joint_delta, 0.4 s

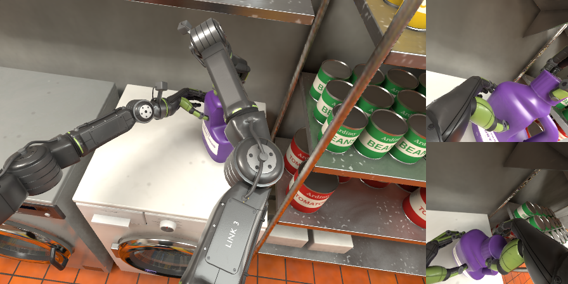R joints 102 20 -81 48 -124 92 -117, 685 -247 273, -1 1 -100, 77 -64 -1, 49, tips 16 13 124, 25 75 125, 6 77 125, -10 43 56, -22 42 51. L joints 76 -9 -75 29 102 -17 40, 703 -195 162, 5 -92 -38, -100 -6 0, 80, tips 13 -3 125, 21 -100 126, 4 -97 125, -13 -104 122, -27 -91 109. Torso joints 411. Camera 54 -237 791, 63 1 -78, 11 -99 8

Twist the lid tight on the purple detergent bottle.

R501512506518508487479485t508542487i497479495m499480494r500500500l501500500 L501498496501497503506516t501526492i500484493m500481494r500488495l499478488
